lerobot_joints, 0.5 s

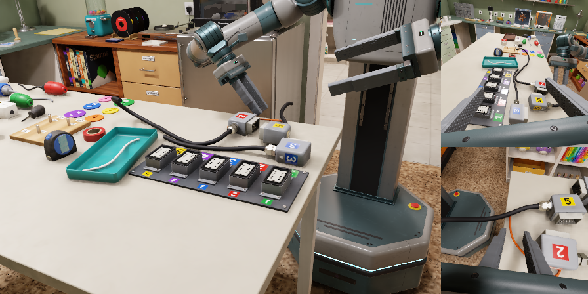R joints 28 59 -23 123 -81 84 -45, 453 -243 37, -3 63 -78, 100 5 0, 36. L joints 66 37 -50 96 -69 57 -23, 665 30 232, 11 -93 -36, -95 -21 24, 128. Torso joints 564. Camera 1422 221 436, -76 -48 -44, -51 86 -4
{"right_j1.pos": 27.9, "right_j2.pos": 58.8, "right_j3.pos": -22.9, "right_j4.pos": 123.3, "right_j5.pos": -80.7, "right_j6.pos": 84.4, "right_j7.pos": -45.2, "right_grip.pos": 28, "left_j1.pos": 65.8, "left_j2.pos": 37.4, "left_j3.pos": -50.3, "left_j4.pos": 96.5, "left_j5.pos": -68.6, "left_j6.pos": 57.0, "left_j7.pos": -23.3, "left_grip.pos": 100, "t1.pos": 563.7}

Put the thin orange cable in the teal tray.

{"right_j1.pos": 26.6, "right_j2.pos": 57.9, "right_j3.pos": -23.8, "right_j4.pos": 122.9, "right_j5.pos": -82.7, "right_j6.pos": 83.4, "right_j7.pos": -46.0, "right_grip.pos": 28, "left_j1.pos": 65.8, "left_j2.pos": 37.4, "left_j3.pos": -50.2, "left_j4.pos": 96.5, "left_j5.pos": -68.6, "left_j6.pos": 57.0, "left_j7.pos": -23.4, "left_grip.pos": 100, "t1.pos": 563.7}
